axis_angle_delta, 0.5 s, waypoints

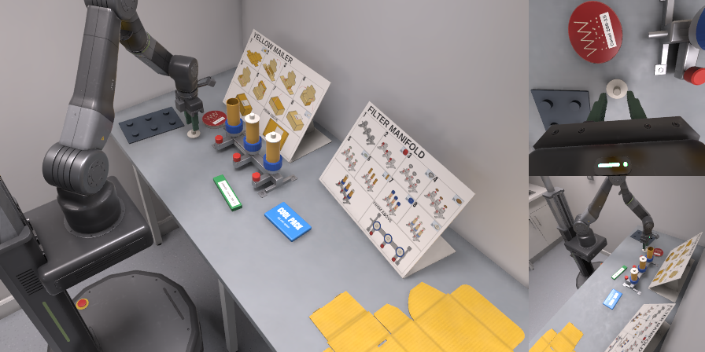R 496 236 54, 0 0 -100, 1 -100 0, 36. Base. Camera -38 -951 1087, 41 57 -71, 82 -58 0

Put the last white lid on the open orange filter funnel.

position: 0.0 -0.1 -3.0; rotation: 0.43 -0.89 -0.12 0.1
base: 0.0 0.0 0.0
